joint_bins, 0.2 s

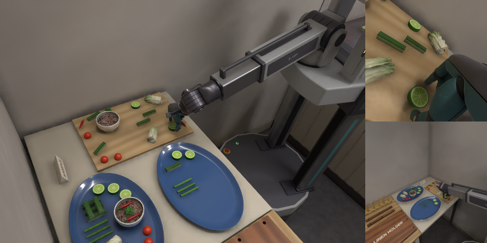R joints -17 76 150 -35 -83 105, 664 82 41, 0 4 -100, 16 -99 -4, 29, tips 15 14 122, 15 81 123, 6 36 87, -9 31 78, -18 32 70. Torso joints 702. Base. Camera 922 887 879, -25 -67 -70, -96 26 9

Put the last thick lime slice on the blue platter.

128 125 130 128 130 130 80 128 128 128 128 128 128 128 128 128 128 128 128 128 128 128 128 128 128 128
